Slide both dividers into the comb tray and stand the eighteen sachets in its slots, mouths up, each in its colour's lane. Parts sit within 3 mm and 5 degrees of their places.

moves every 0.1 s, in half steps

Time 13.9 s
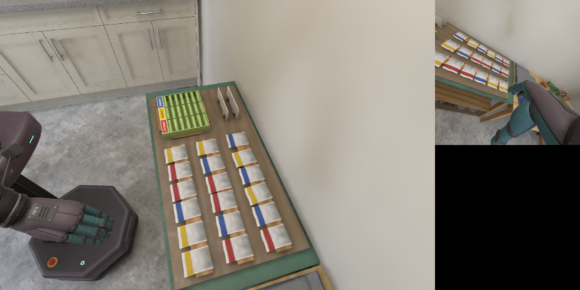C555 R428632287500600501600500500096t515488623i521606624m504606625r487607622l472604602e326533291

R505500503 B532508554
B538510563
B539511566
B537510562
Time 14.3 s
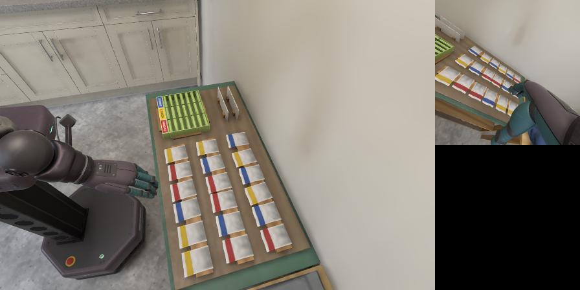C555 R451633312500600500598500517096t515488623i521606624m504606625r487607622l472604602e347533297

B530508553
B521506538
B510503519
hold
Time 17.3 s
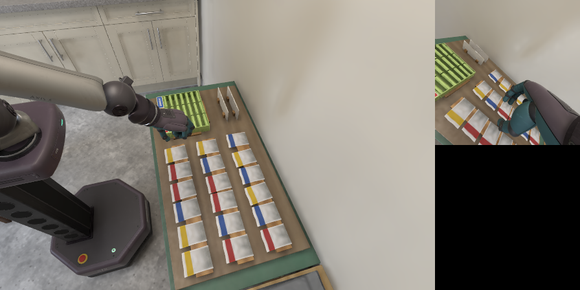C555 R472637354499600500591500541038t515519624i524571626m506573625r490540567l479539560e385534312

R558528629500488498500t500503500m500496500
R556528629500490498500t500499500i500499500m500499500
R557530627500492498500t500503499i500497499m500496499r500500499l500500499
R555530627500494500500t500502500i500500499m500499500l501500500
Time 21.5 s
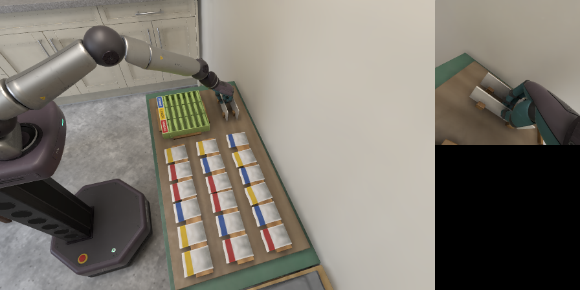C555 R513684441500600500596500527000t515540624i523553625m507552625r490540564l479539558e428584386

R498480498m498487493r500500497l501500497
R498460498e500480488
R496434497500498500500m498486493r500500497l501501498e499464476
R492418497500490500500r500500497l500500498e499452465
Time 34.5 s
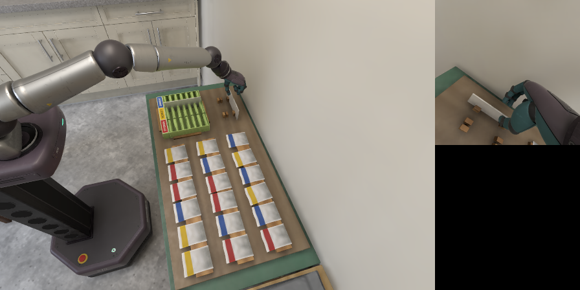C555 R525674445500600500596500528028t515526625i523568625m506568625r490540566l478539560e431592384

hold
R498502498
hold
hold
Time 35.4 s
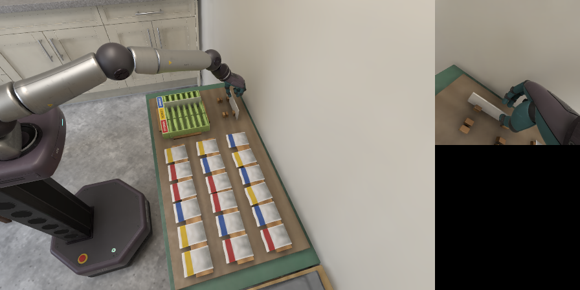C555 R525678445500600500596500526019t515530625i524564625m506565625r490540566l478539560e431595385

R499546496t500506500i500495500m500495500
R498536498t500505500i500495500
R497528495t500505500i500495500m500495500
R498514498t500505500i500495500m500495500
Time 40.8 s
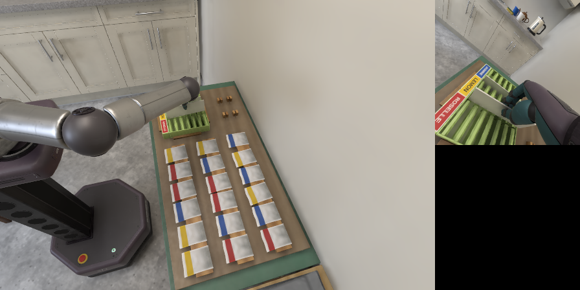C555 R471672420502600506475494597000t514542625i524554626m506554625r490542556l478542551e437591320

R498506498t503523490i497487494r500501500
R498506498500498500500
R498506498500496500500
hold
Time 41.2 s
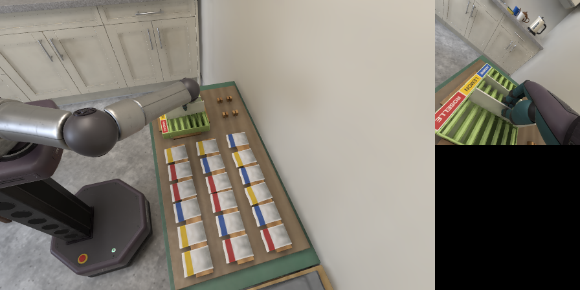C555 R471674420501600506474494596000t515542625i524553626m506554625r490543556l478542551e437592320

R498504500
R496504499500504500500
R494506499500508500500
R494506497500508500500
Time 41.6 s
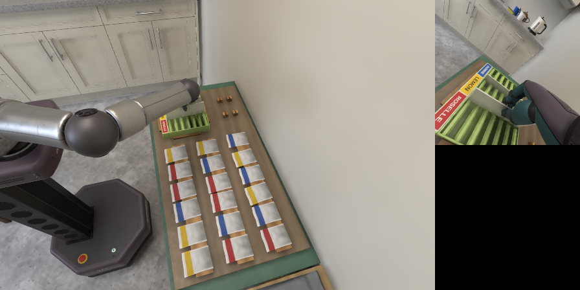C555 R470675420501600506475494597000t514542625i524553625m506555625r490543556l478542551e437592320

R494506497
R494510497500498502500
R496512499497494504500
R498516500497492506500
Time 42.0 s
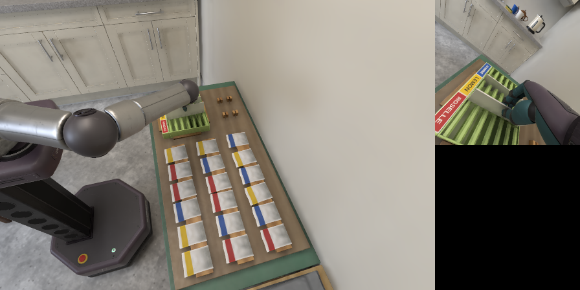C555 R470675420501600506476494597000t514542625i524553625m506555625r490543556l478542551e438592320

R500522500497496508500
R500524498
Ri497489496
R498522498498500502500
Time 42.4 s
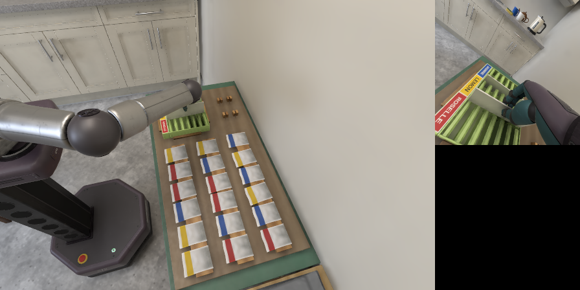C555 R470675420498600506475494597000t514542625i524553625m506554625r490543556l478542551e438594322

R498522498
hold
hold
R499506496
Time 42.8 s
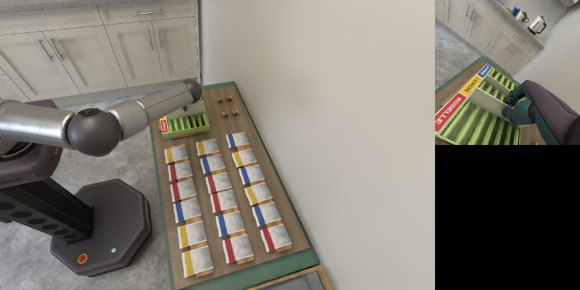C555 R470675420497600505475494597000t514543624i523554626m506555625r490543556l478542551e438594322

R498490498e499500496
R498480498500500500500e497494493
R496472501
R496472501
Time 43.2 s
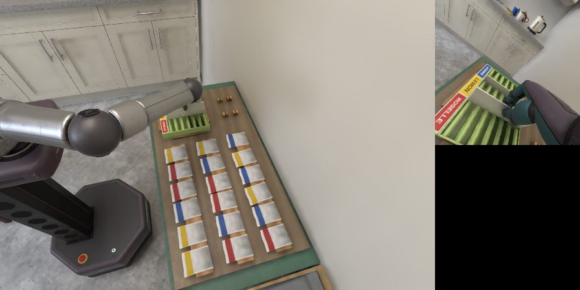C555 R470674420497600505475494597000t514543624i523554626m506556625r490543556l478542551e438593321

hold
hold
hold
hold
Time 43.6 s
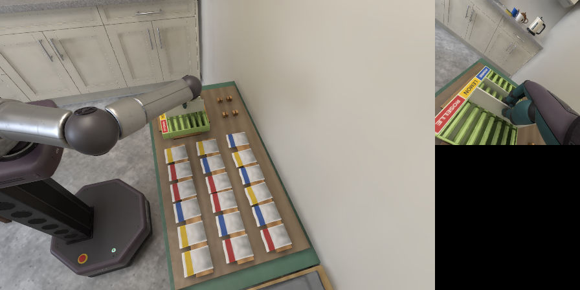C555 R470671420497600505475494597000t514543624i523554626m506556625r490543556l478542551e438592321

R499496494507504491500
R499496490512506484500
R499498490512506484500
R499500494510504489500
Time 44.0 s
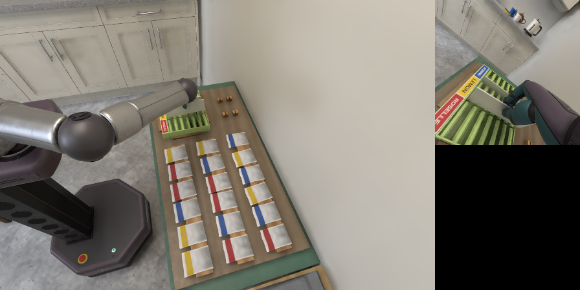C555 R471671420504599510477491597000t514543624i523554626m506556625r490543556l478542551e436591317

R498506498
R498508500
R498508500
R498508498
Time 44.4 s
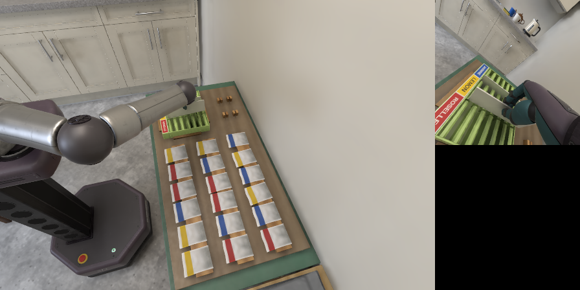C555 R471672419506599512478490597000t514543624i523554626m506556625r490543556l478542551e436592316

R498506500
R498506500
R498506500500496498500
R498506498500494498500
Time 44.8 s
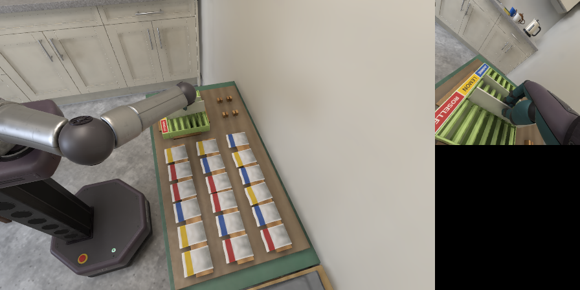C555 R471674419506599512477490597000t514543624i523554626m506556625r490543556l478542551e436593316

R498504498500496500500
R496504497500502500500
R494504499500506500500
R494506499500510500500
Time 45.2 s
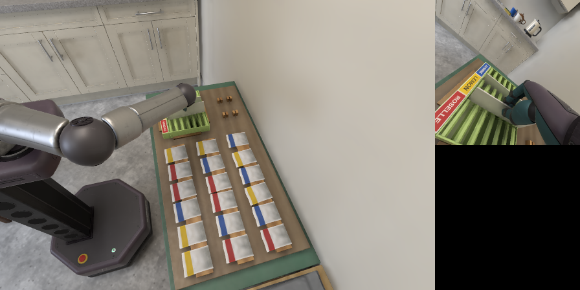C555 R470675419506599512477490597000t514543624i523554626m506555625r490543556l478542551e436594316

R496506499
R496506497500502502500
R496508497500496502500
R498510498499492504500
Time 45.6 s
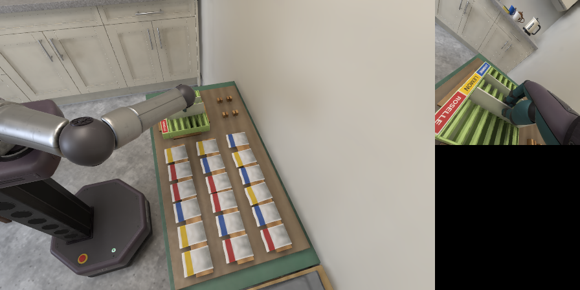C555 R470676419505599512478490597000t514543624i523554626m506555625r490543556l478542551e436594316

R500512500497494506500
R504512501497498506500
R502510502497502506500
hold
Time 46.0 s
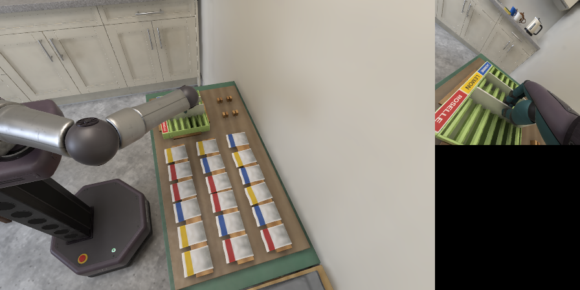C555 R470678419502599510478490597000t514543624i523554626m506555625r490543556l478542551e437596317

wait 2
R500498498
hold
R500504498
R500514500501500504500
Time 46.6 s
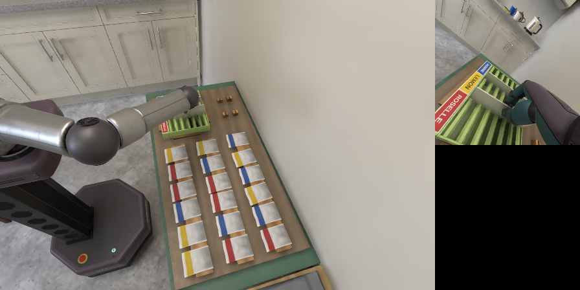C555 R470678419501599510478490597000t514543624i523554626m506555625r490543556l478542551e437596318

R502522500501500506500
R502526500i498487494m500488493
R502522500
R500518500
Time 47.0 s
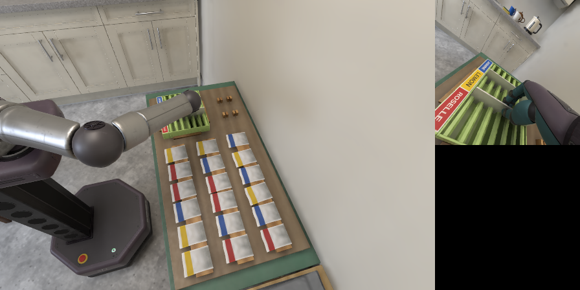C555 R471682419499599510478489597000t515542624i524554626m507555625r490543556l478542551e438600318

R498512500
hold
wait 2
Rt501512496i498494498m499494498
Rt500499500i500499500m500499500
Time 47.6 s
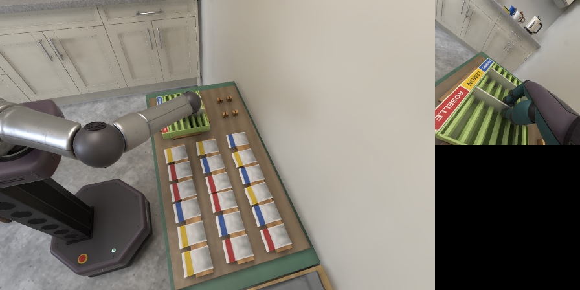C555 R471683419499599511478489597000t515542625i524554626m508555625r490543556l478542551e438601319

Rt500498500i500502500m500502500
Rt500496500i500504500m500504500
Rt500489499i501509499m500511499r500499502l500499501
Rt500485499i499513499m499513500r500500504l501498505
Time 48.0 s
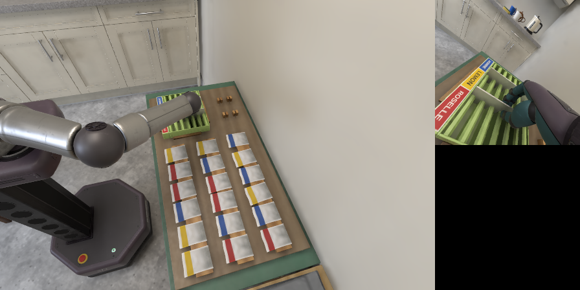C555 R471684419499599510478489597012t515535624i525560625m508562625r490543557l478541552e438601319

Rt500489500i499509500m499507500r500499504l500499503
Rt500495500i499504500r500497504l501499505
Rr500498504l501499504
Rr500499504l501499504
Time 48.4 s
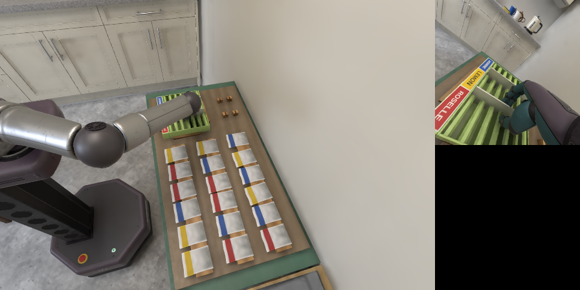C555 R471684420499599510478489597025t515527624i524567625m507567625r490540563l479539558e438601319

Rr500500504
Rr500500502
Rr500500502l500500501
hold
R498492500
R498482500
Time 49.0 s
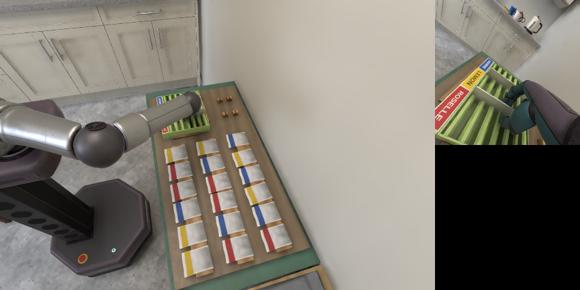C555 R471684420499599510478489597025t515527624i524567625m507567625r490540566l478539560e438601319

R498466500
R498448498
R498440498
R498444498
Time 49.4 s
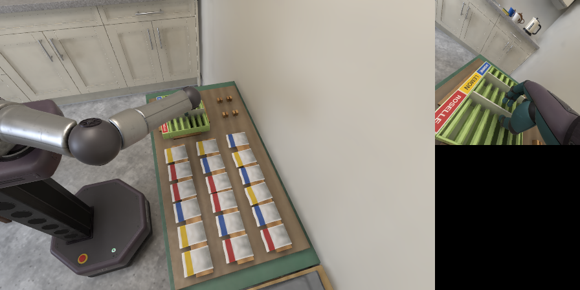C555 R471677420499599511478489597025t515527624i524567625m507567625r490540566l478539560e438596318

R498460498
R498476500
hold
hold
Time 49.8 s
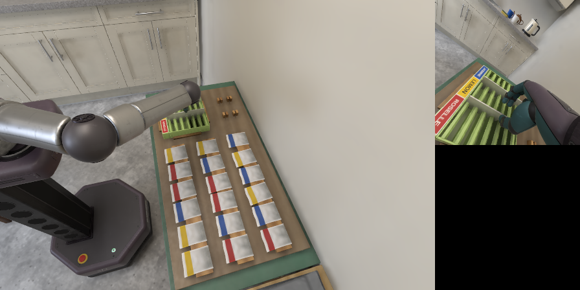C555 R471672419499599511478489597025t515527624i524567625m507567625r490540566l478539560e437593318

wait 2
Rt500499501i500502501m500499500
Rt500491502i499511503m499492496
Rt500477502i497525502m498479477
Rt500468499i494531499m499478460
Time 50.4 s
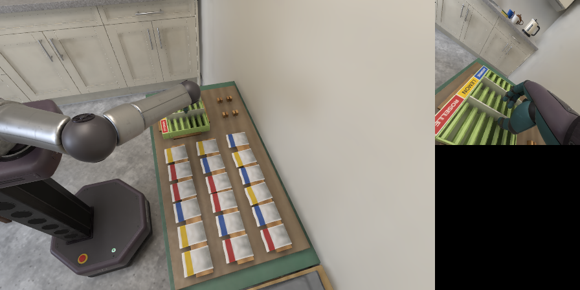C555 R471672420499599511478489597034t515518626i523578628m506557619r490540566l478539560e437593318

Rt500469497i495528496m499486458
Ri496516496m500497475
Ri496507498m501499490
Rm501500495
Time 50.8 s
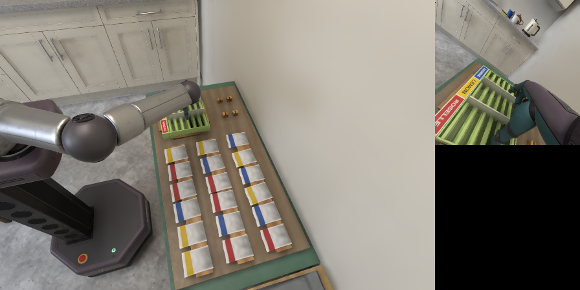C555 R471672420499599511478489597071t515488623i517605624m505543578r490540566l478539560e437593318

hold
R498498498500502500500t500516501i499489501
R497498493500508500500i500488501e497502490
R495498489500516500500t500515501i500487501e492492483
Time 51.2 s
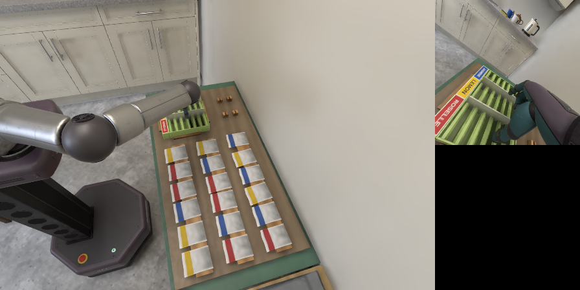C555 R471672419499599510479490597055t515499624i515596625m506543575r490540566l478539560e437593317

R492498485502526500500t500512500i500488500
R491498479502536498500t500514500i500488500
R487496476502544498500t500513500i500489500
R486496472502548498500t500511500i500488500
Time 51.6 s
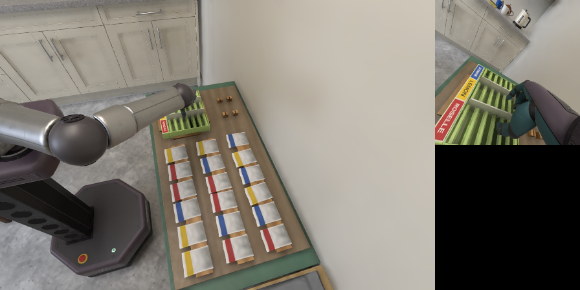C555 R470672417501599511496489599033t515515624i515581625m506543575r490540566l478539560e434588313

R484496471502548498500t500509500i500488500
R484496469502548498500t500508500i500488500
R484496467504550499500t500507500i500494500
R485496466504550499500t500503500i500495500
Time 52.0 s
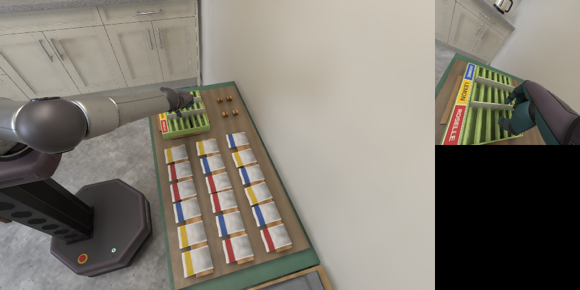C555 R468671412505599512523488597017t515524625i515569626m506543574r490540566l478539560e429575313

R483496465504550499500t500499500i500498500
R481494463505550497500t500504499i500493499m500500499r500500499l501500499
R481494463505550497500t500501500i500499500m500501500r500499500l501500500
R482494459505550495500t500502500r500499500
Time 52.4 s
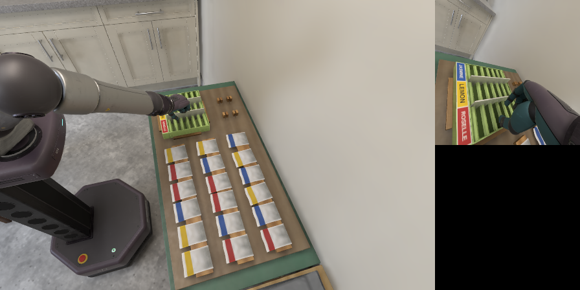C555 R465671407509599512548485586012t515527624i515564625m506543574r490540566l479539559e423559321

R482494457505548493500m500500501r500500501
R480492453507548491500
R477492448507548491500
R476492442510548489500
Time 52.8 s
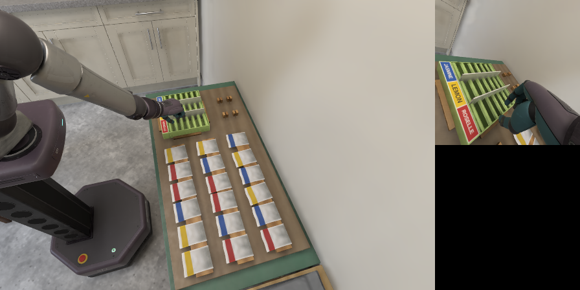C555 R463670401515598513566480572013t515527624i516566626m506544575r490540566l479539560e417549331

R473492436510546485500
R468492429513544482500
R465494422514540476500
R461502418516536472500
